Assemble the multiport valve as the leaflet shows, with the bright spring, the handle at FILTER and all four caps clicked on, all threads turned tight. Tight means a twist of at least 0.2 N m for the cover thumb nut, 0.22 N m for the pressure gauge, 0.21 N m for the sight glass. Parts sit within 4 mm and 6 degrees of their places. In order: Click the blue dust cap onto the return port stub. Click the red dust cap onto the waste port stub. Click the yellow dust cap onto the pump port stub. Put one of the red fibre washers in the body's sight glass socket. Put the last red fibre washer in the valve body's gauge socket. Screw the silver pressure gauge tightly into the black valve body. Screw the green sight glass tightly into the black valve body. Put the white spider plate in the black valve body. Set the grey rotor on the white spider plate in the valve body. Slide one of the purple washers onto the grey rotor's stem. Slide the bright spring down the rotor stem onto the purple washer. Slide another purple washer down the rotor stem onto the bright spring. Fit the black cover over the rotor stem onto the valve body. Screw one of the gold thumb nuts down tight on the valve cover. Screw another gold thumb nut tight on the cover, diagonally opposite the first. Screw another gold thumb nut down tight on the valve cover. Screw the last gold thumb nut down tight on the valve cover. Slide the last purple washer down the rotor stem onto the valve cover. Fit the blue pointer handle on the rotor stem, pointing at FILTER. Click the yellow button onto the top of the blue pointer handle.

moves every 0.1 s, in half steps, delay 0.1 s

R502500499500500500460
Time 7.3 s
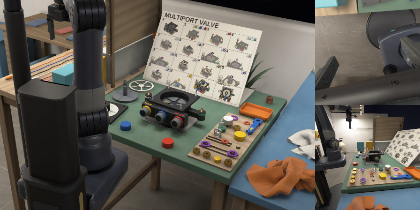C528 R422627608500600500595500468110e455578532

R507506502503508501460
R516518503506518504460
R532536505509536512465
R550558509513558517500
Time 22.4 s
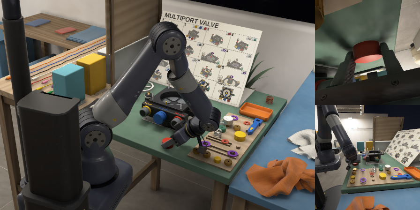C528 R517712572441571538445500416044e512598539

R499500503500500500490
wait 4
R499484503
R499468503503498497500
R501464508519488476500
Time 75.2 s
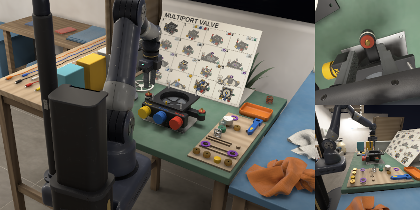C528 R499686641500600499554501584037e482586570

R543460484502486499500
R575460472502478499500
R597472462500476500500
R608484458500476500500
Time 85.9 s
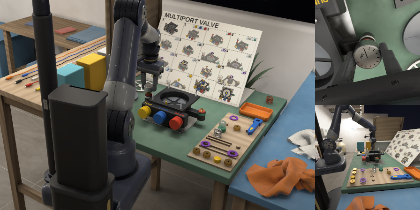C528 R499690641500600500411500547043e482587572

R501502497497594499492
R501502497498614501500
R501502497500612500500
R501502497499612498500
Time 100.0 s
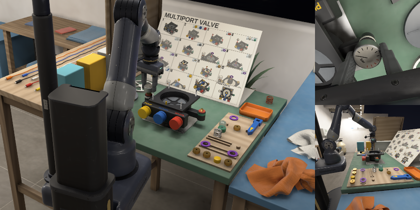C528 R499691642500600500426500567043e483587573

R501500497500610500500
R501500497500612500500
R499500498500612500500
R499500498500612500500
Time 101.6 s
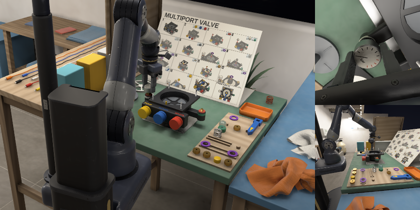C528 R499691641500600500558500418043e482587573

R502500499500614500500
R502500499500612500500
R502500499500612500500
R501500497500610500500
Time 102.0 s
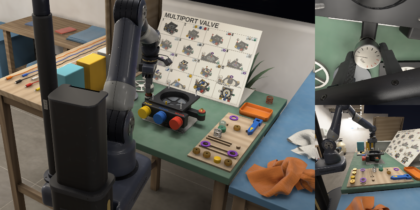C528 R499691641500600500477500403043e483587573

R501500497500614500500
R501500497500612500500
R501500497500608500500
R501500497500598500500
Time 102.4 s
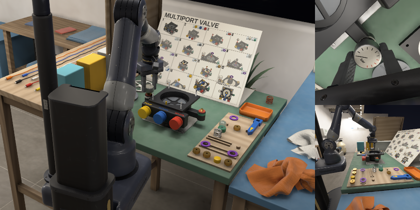C528 R499691642500600500412500453043e483587573

R501500497500580500500
R501500497500546500500
hold
hold
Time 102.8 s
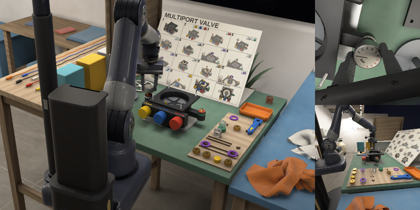C528 R499691642500600500400500499043e483587573

hold
R501498497500500500510
R501498497500500500507
hold
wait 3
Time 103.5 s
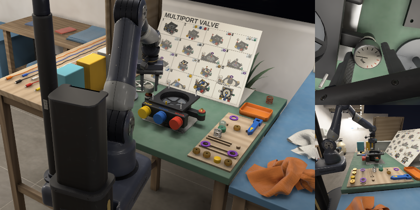C528 R499691641500600500400500499050e483587573

R499500498500478500500
R499500498500436500500
R501500497500406500500
R502498499500396500500
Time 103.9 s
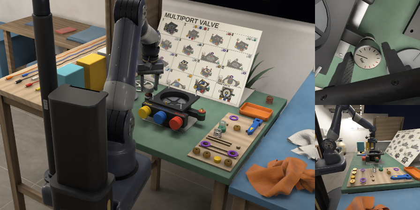C528 R499691641500600500405500468050e483587573

R502498499500396500500
R499500498500396500500
R499500498500396500500
R499498498500398500500
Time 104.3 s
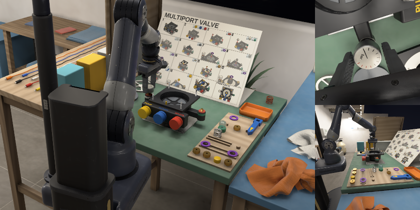C528 R499691641500600500456500410050e483587573

R502498499500396500500
R502498499500396500500
R501500497500396500500
R499500498500396500500
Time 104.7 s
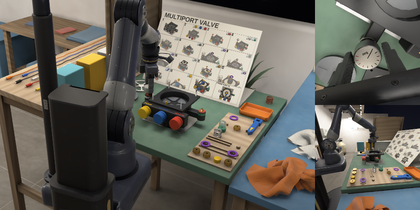C528 R499691641500600500533500405050e483587573

R499498498500404500500
R500498500500414500500
R501500497500440500492
R501500497498474501500
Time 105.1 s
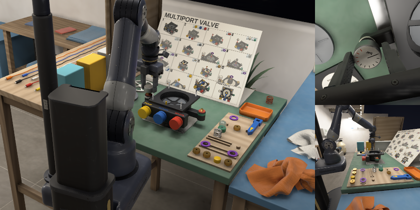C528 R499691641500600500585500447050e482587573

R501498497500494500500
R502498499500500500492
hold
hold
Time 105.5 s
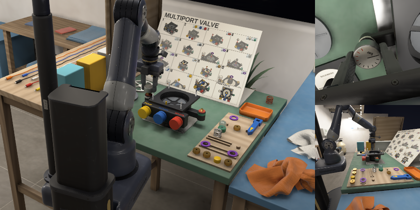C528 R499691641500600499588500452043e482587573

R502498499500524500500
R502498499500566500500
R502498499500596500500
R502498499500606500500
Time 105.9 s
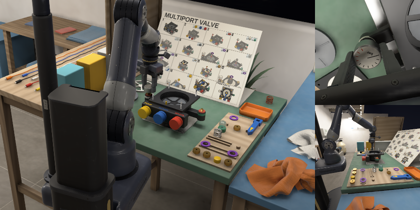C528 R499691641500600499568500427043e483587573

R502498499500604500500
R502498499499606498500
R502498499499608498500
R501498497499606498500
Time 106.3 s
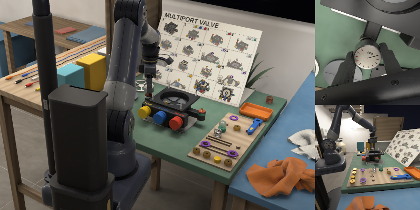C528 R499691641500600500497500400043e483587573

R501498497500606500500
R501498497500604500500
R501498497500598500500
R501498497500588500500
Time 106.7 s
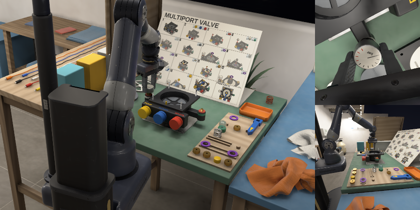C528 R499691641500600500428500431043e483587573

R501498497500566500500
R501498497500532500500
hold
hold
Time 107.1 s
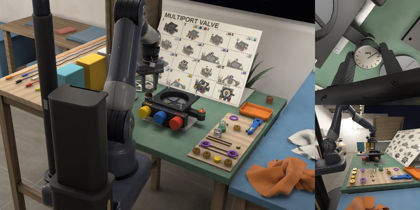C528 R499691641500600500408500460043e483587573

R500500500500504500510
hold
hold
R501498497
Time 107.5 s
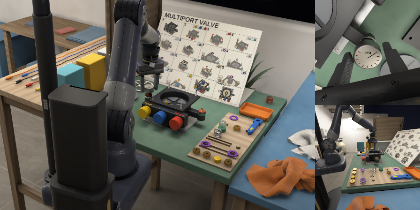C528 R499691641500600500408500462053e483587573

R501496497
R501486497
R501472497
R501458497500498500500
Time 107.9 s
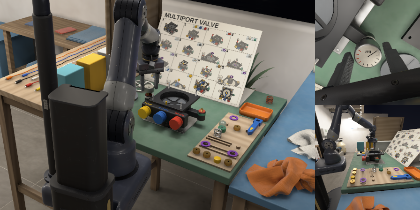C528 R499689641500600500407500462053e483587572

R501450497
R501460497500498500500
R502474499
R500488500
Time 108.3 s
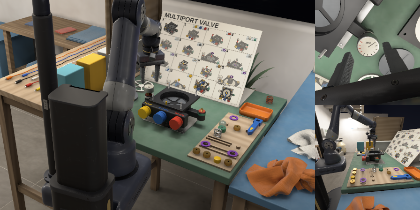C528 R499680641500600500408500461053e482585568

hold
hold
R501500497
R503500497500498500495
R516500490500492500500
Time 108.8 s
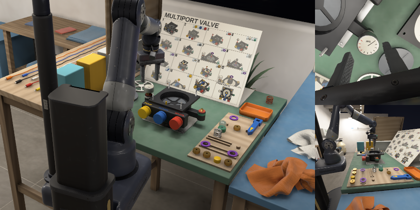C528 R499680641500600500408500460053e481585568

R532502482500482500500
R560504465500468500500
R586506451500454500500
R603506443500446500500
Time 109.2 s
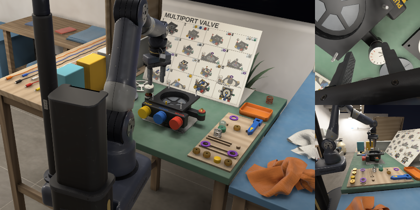C528 R508681636500600499417500444048e483584566

R606508440500442500500
R609508438500440500500
R608508439500440500500
R609508438499440498500
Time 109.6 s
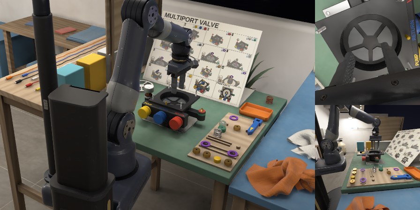C528 R531682623499600500448499414048e490584562

R608508441501440497500
R608510441499440498500
R609514438499440498500
R601520444500440500500
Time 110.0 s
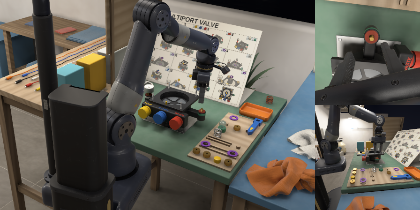C528 R555685610500600500491500400048e500586560

R590528450500444500500
R571538461499452498500
R547542472499462498500
R524534485499476498500
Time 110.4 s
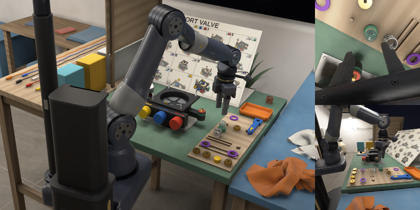C528 R572691600499600500529500404048e511590559

R509524495499488498500
R502512499
hold
hold
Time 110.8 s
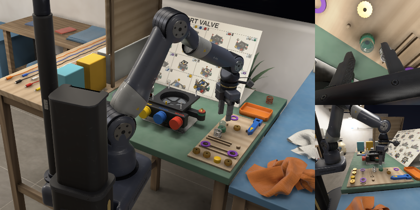C528 R575696599500600500537500407048e515593560

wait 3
R496498500
hold
hold
R500500500
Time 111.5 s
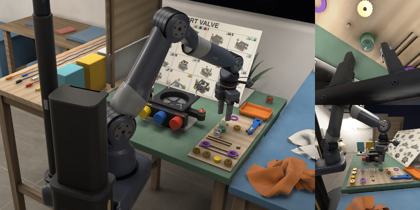C528 R574696599500600500537500407048e515593560

hold
R499502498500500500495
R499512498
R499528498
R497542499
R497548499
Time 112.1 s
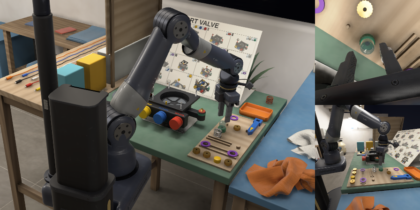C528 R574699599500600500537500407043e516594561

R499546498
R499540498
R497528499
R498516501
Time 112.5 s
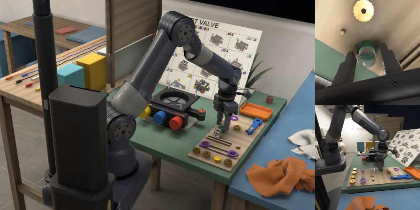C528 R574709598500600500537500407043e520597563

R500506500
hold
hold
R499500498500500500494
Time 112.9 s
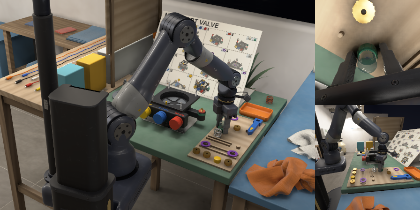C528 R574711599500600500537500407043e521598564

hold
R499498498500500500494
R500498500502500499494
R500498500502500499494
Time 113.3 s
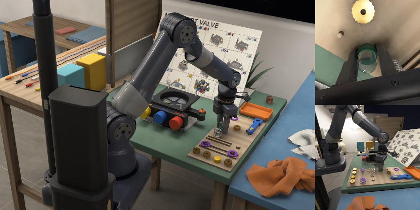C528 R574711598500600500537500407031e521598564

hold
R497500499500500500494
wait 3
R500484500
R498464501500494500500
